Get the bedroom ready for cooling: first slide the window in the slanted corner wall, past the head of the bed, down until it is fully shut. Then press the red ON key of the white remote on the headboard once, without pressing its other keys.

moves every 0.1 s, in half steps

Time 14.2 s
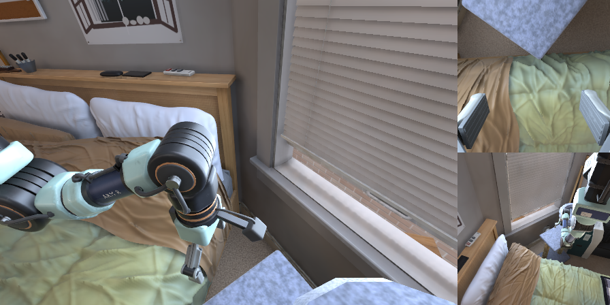C538 R482600301500600500467500406096e410564310

hold
B503502500
B512508500
B524517500
B535525500
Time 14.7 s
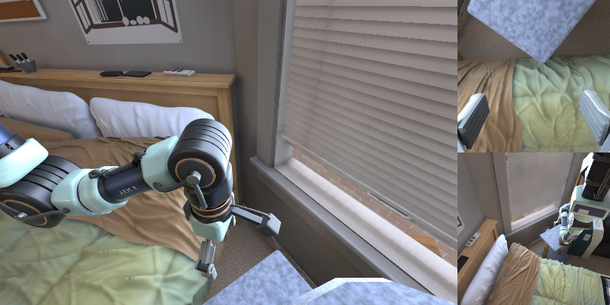C538 R490600303500600500467500406096e415565312

B542530500
B548534500
B549535500
B548534500
B544532501
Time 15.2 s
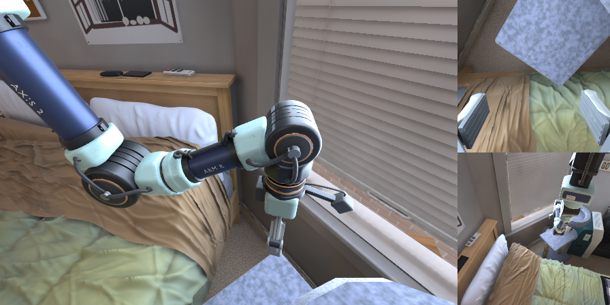C538 R517600311500600500467500406096e445565320

B536526501
B527519500
B516511500
hold
hold
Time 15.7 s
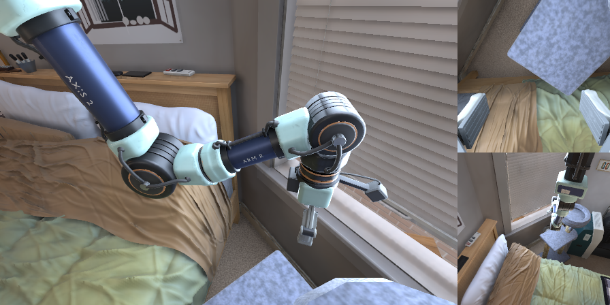C538 R532600315500600500467500406096e460564325

hold
hold
hold
R512494505500496492493
R526488512502492483480
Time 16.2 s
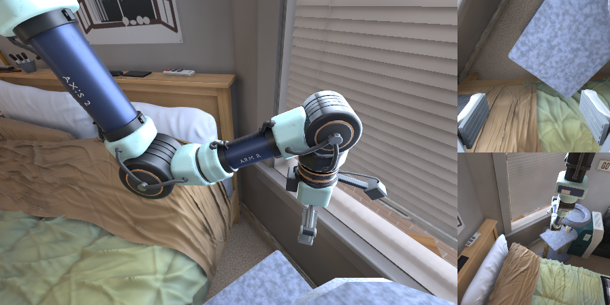C538 R533599316504600500469501405094e459565325

R538482517501486475500
R545478519502484470473
R547478520504484468500
R550476522503482466485
R549476520503482466500
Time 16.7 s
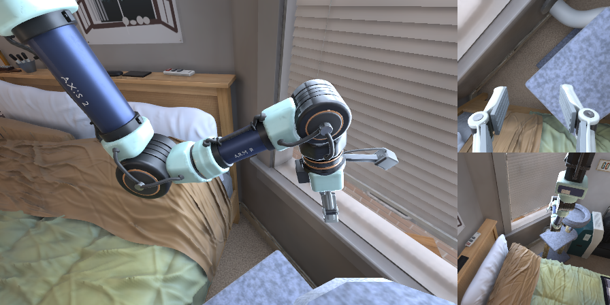C538 R546593322531595505486510402052e457565325

R550476522503484466479
R550476522503484464500
R550476522503482464479
R548474522503482464500
R550474522503482464479
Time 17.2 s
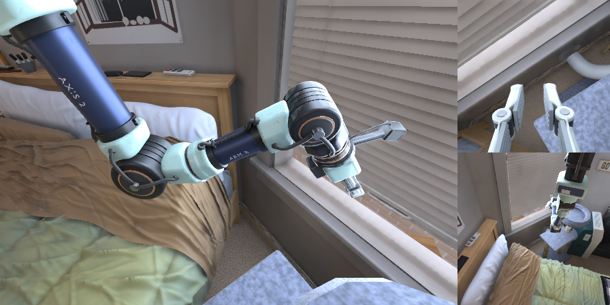C538 R559586328557580515506514401021e454566326

R548476522503482466500
R547476520503482466482
R548474522503482464500
R550474522503482464500
R550476522503484466500
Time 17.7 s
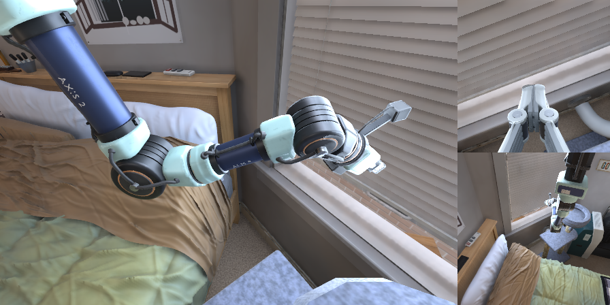C538 R572580334576559528526511404000e454566326

R547476520503484466500
R547474520503482464500
R545474521503482466500
R546476523504482468500
R543476521504484468500
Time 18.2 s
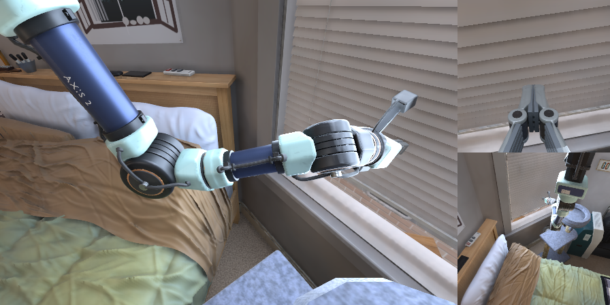C538 R585573340584533542544503410000e460564325

R535480515503486472500
R524486510501490481500
R514492505501496489500
hold
hold
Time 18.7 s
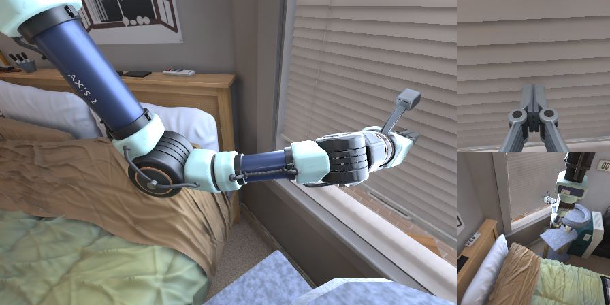C538 R589570342585522547549499413000e464563324

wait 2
R500506500
R500514500e502514499
R500524500e502526499
R500532500e502534499
R500538500e500538500
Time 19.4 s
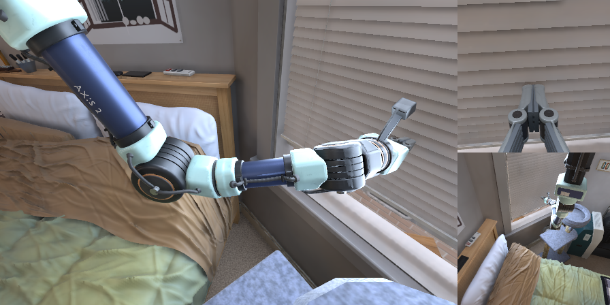C538 R589574342585523547549499413000e464568324

R500546500e500542500
R500554500e500544500
R500548500e500542500
R500544500e500542500
R500542500e500542500
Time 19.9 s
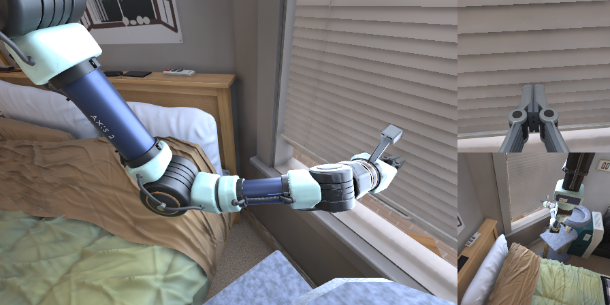C538 R589588342585522547549499413000e464579324

R500538500e500542500
R500540500e500542500
R500542500e500542500
R500542500e500542500
R500542500e500542500
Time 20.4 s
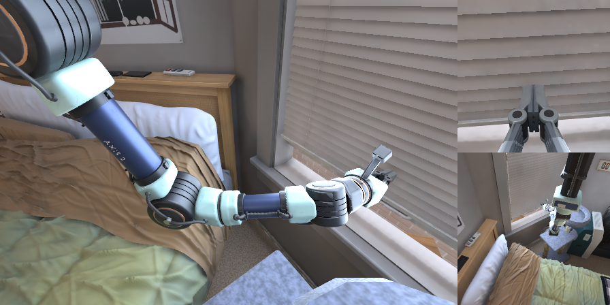C538 R589599342585522547548499413000e464590324

R500542500e500542500
R500542500e500542500
R500538500e500542500
R500540500e500542500
R500542500e500540500
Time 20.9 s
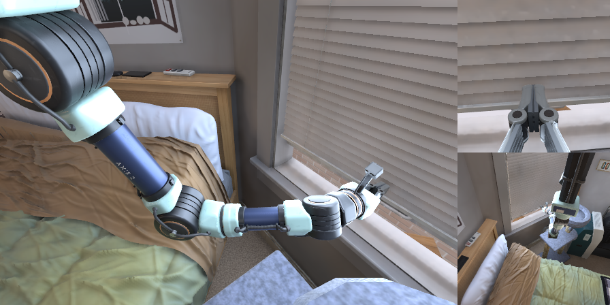C538 R589610342585522547548499413000e464602324

R500542500e500540500
R500540500e500540500
R500542500e500542500
R500542500e500542500
R500540500e500542500
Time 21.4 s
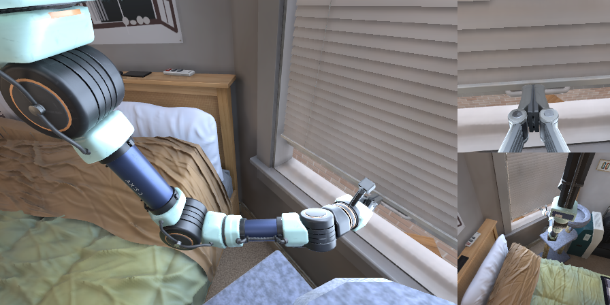C538 R589622342585522547548499413000e464613324

R500540500e500542500
R500540500e500542500
R500532500e502540499
R500524500e502536499
R500514500e502522499
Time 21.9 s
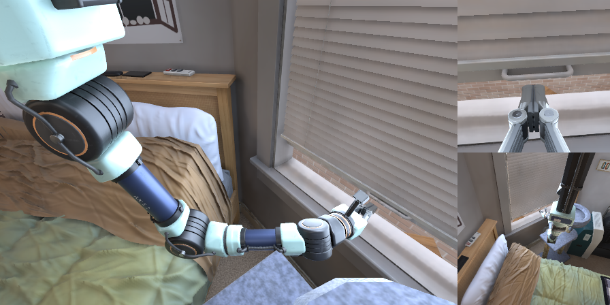C538 R589631342585522547549499413000e464624324

hold
hold
hold
hold
R511506503504500493500
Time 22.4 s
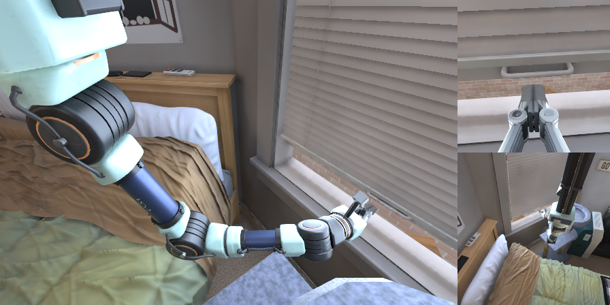C538 R589632342585522547549499413000e464625324

R522510506508498485500
R534510509511498480500
R539510512511500480500
R542508516509502487500
R543504519
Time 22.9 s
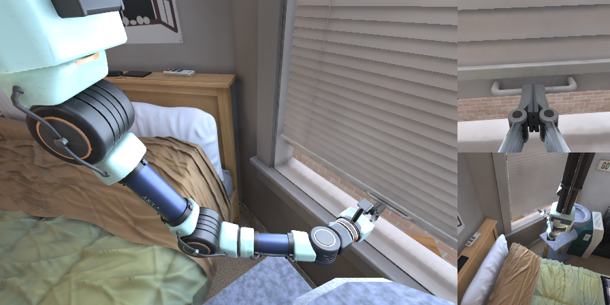C538 R599635345587505549549500413000e472622324

R543504521
R539504522
R528504517
R515508510499500502500
R507518504497500503500
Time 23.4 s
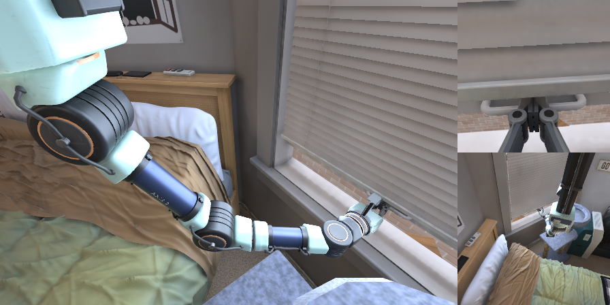C538 R607635350587505549549500413000e481617325

R502530501497500505500
R500558500493500512500
R500582500487500520500
R500592500484500525500
R498592501485502527500
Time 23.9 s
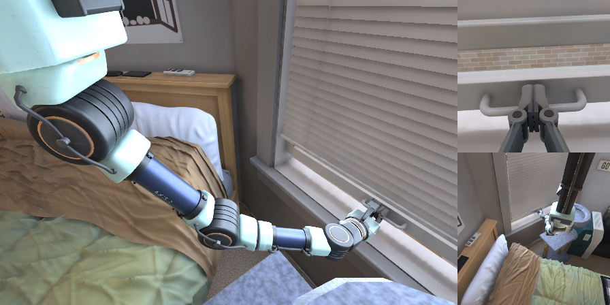C538 R608649350585520548549499413000e484615325

R498590501484502525500
R496588499486500523500
R495576497490500517500
R493558498495500512500
R493548498
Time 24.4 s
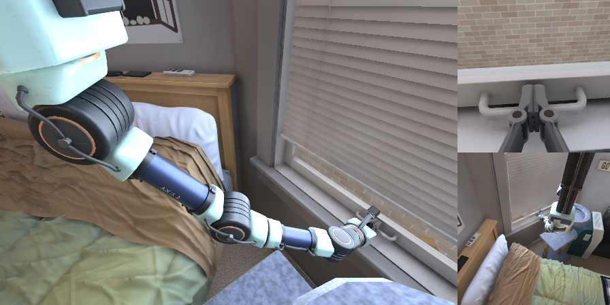C538 R608664350582535546550498413000e492610326

R491542498
R491532496
hold
hold
R479500493
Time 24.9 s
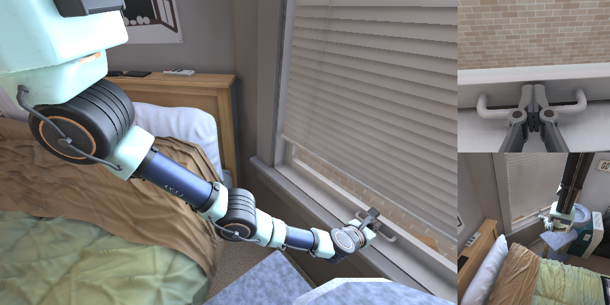C538 R609665350582534546550498413000e495608325

R468470488
R439442488499498502500
R422430495499494502500
R410432512499492504500
R405436530498490507500
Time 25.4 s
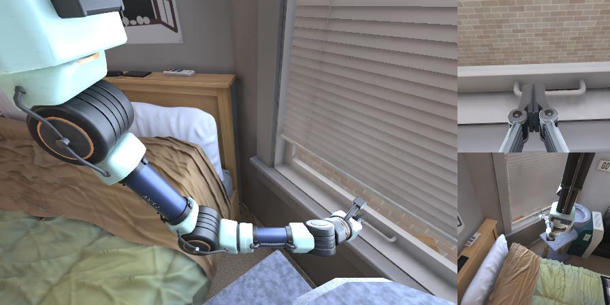C538 R590651350578540548553499415000e471622326

R410436550498486507500
R416436556497486505500
R419438562499486504500
R422438565499486504500
R425434568499486504500
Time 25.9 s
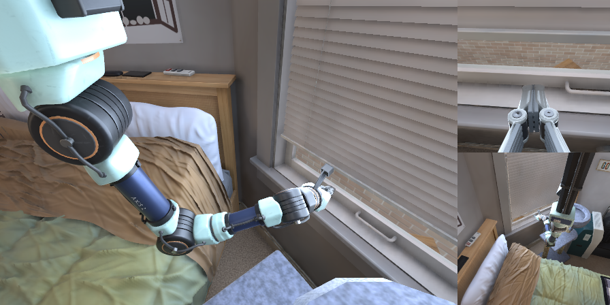C538 R568633366570545556563499422000e455627328

R430436569499486504500
R432434571499488504500
R433430572499488502500
R435432572499488502500
R437432573499490502500
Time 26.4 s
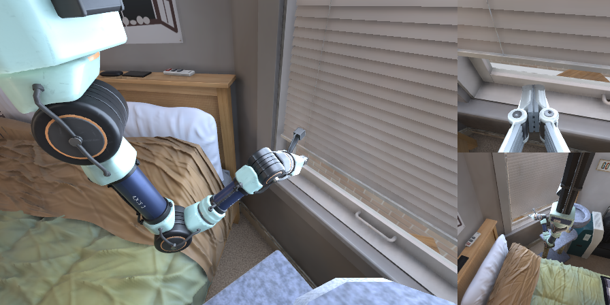C538 R550616384563548561570500429000e451628331

R439430573499490502500
R439428573501490502500
R440428575501492502500
R438428577501492502500
R438428577500492500500
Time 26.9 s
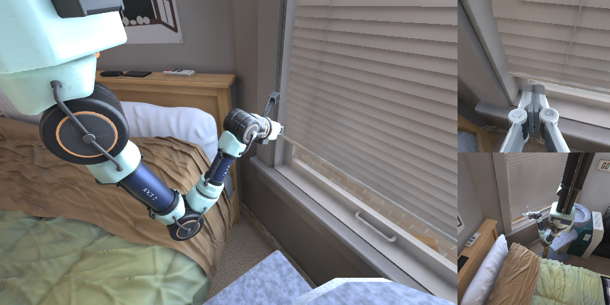C538 R534597404558549565575500434000e457626339

R440430577498492501500
R440434577499492502500
R438432577501492502500
R436436578501492502500
R436440578499492502500
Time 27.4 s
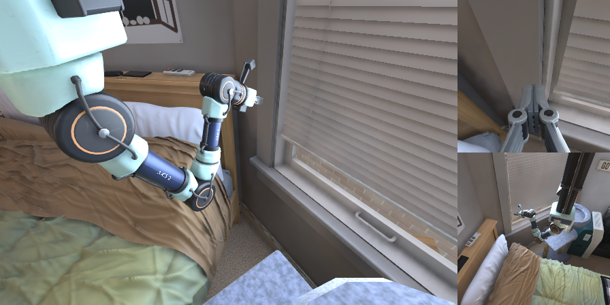C538 R517579425553550568579500438000e464619357

R436442578498492501500
R436444578498492501500
R431446579499492502500
R431452579497492503500
R427456580497492503500
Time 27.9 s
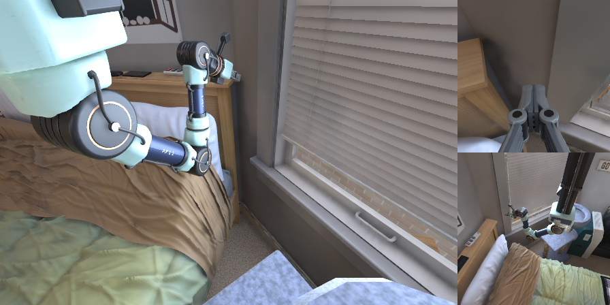C538 R501566444548553570582500443000e462607380

R424460579497494503500
R422466578497494503500
R418470581497492503500
R420478578497492503500
R417482577495492504500
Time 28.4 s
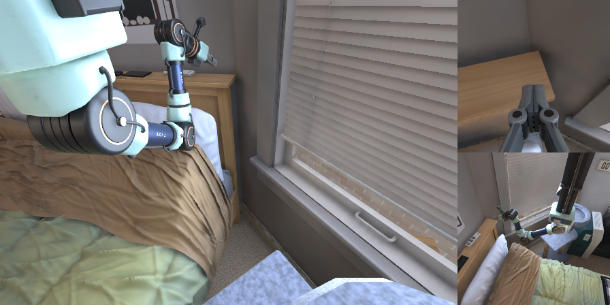C538 R477556468542557570586500449000e449595396

R415488577495492504500
R414492578495492504500
R411500576495492504500
R411504576495490504500
R413508576493490504500
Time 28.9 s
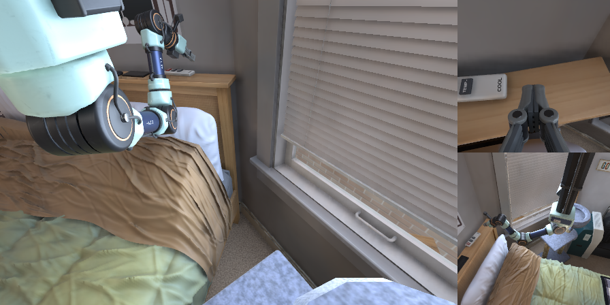C538 R453555488535563569589499455000e435584405

R414512573493492506500
R411518574495492505500
R410522573495492504500
R414526571495492504500
R419526568495492504500
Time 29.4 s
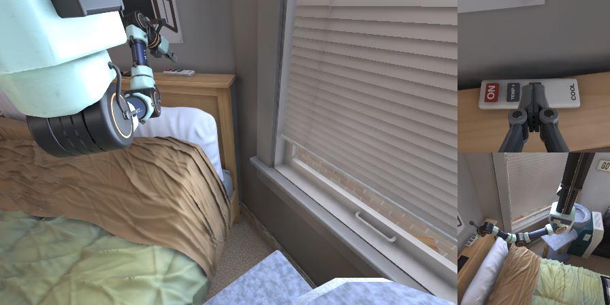C538 R429560508529569566592499460000e423570410

R436524553497492503500
R452518538497494503500
R478512518
R496506507
hold
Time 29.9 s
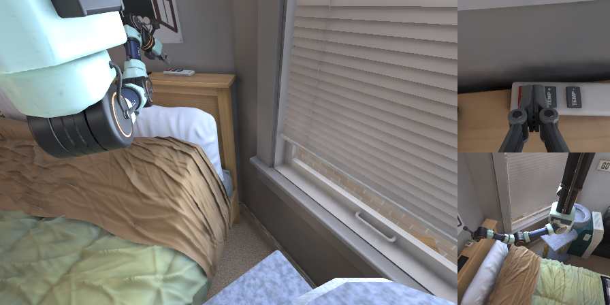C538 R420564514527571566593499463000e419562412

hold
hold
hold
R493512512
R488522524
R489526520502500501500
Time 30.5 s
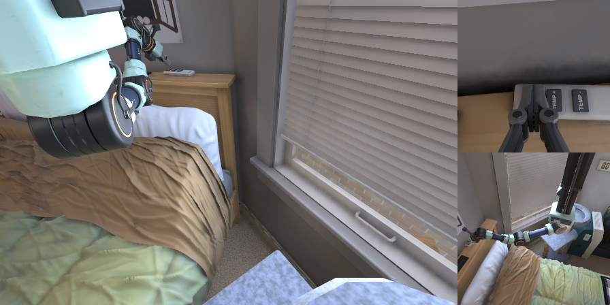C538 R419566517526571566593500463000e418560412

R496524509
R499524502
R500518500
hold
hold
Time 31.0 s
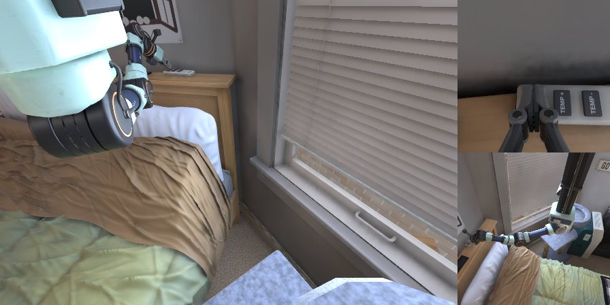C538 R419570518526570567593501463000e418563411

R500490500498500501520
R499470496498500501540
R493450483498500501540
R484440465500500500540
R475436440500500500540
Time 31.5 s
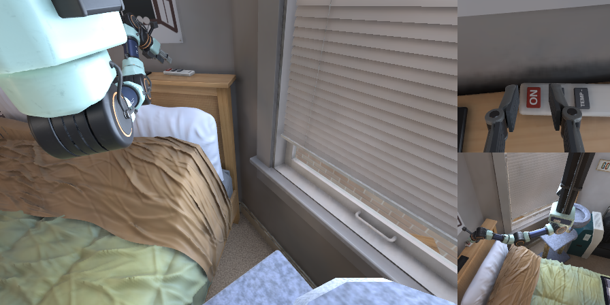C538 R417561514526570567593501463041e417560412

R469444426499500498540
R473454431499500498540
R478466450
R491482475498502501500
R495494491
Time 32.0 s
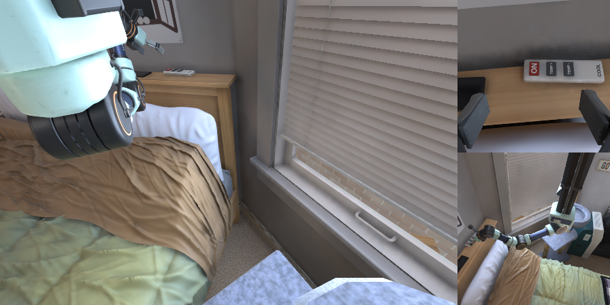C538 R411550500526570567593501463095e412564410

hold
hold
hold
hold
hold
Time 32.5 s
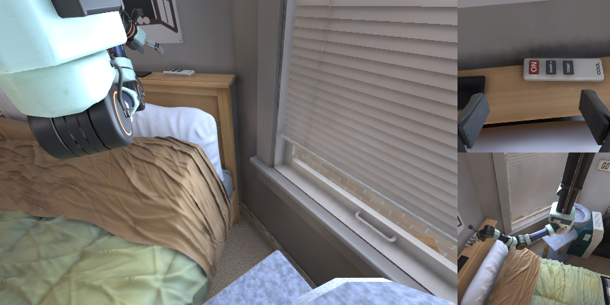C538 R411550499526570566593501463095e412564410

hold
hold
hold
hold
hold
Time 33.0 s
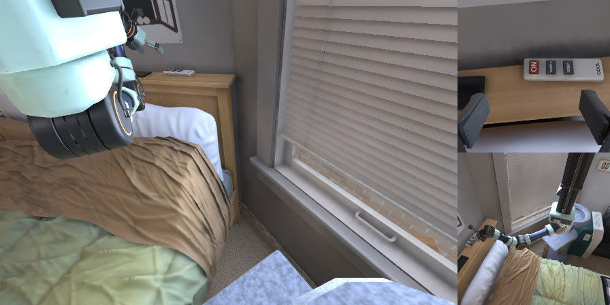C538 R411550499526570566593501463095e412564410

done
